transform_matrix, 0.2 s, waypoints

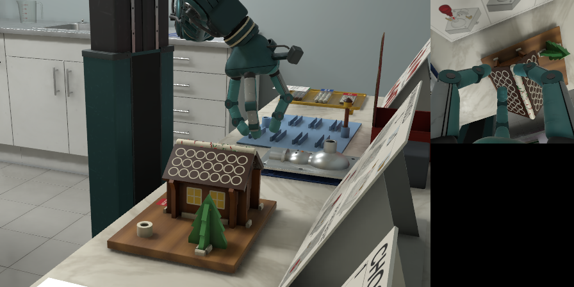R 399 -240 980, 18 -5 -98, -61 -79 -7, 41, tips 0 -29 152, 25 15 153, -25 15 153. Base. Camera 857 -1068 1234, -53 80 -29, 83 56 2
matrix: 0.772 -0.609 0.184 0.399 -0.611 -0.790 -0.050 -0.240 0.175 -0.074 -0.982 0.980; gripper: 0.041; thumb: 0.000 -0.029 0.152; index: 0.025 0.015 0.153; middle: -0.025 0.015 0.153
base: 0.000 0.000 0.000

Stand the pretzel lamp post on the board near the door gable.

matrix: 0.858 -0.478 0.188 0.396 -0.475 -0.878 -0.067 -0.185 0.197 -0.032 -0.980 0.980; middle: -0.026 0.014 0.153
